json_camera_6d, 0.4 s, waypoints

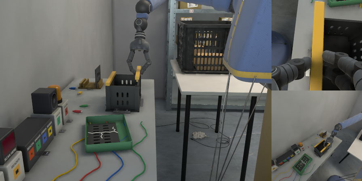R 14 -108 1450, -5 99 -12, -100 -5 5, 15, tips 0 -19 175, 15 18 178, -15 18 178. Base. Camera 516, 0 -95 -30
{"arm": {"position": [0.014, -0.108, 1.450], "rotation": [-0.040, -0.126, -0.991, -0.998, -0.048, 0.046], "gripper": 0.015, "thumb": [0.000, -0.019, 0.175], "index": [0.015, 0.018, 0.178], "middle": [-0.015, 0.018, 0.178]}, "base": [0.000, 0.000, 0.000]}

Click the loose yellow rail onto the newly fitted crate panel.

{"arm": {"position": [0.014, -0.092, 1.455], "rotation": [-0.047, -0.126, -0.991, -0.998, -0.044, 0.052], "gripper": 0.000, "thumb": [0.000, 0.010, 0.160], "index": [0.015, -0.004, 0.167], "middle": [-0.015, -0.007, 0.167]}, "base": [0.000, 0.000, -0.001]}
